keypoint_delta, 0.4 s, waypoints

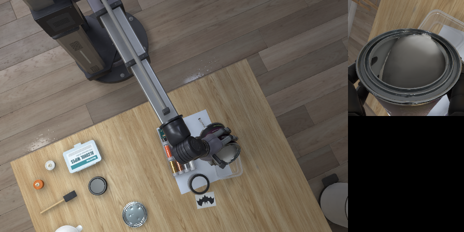R 166 1294 81, 56 82 10, -53 45 -72, 94, tips 18 -52 147, 18 58 148, -18 60 147, -18 -54 147. Camera 2164, -1 99 15, 100 1 0

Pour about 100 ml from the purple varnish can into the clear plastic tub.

R503501494487508497500498523t500527498i500461499m500453497r500546493
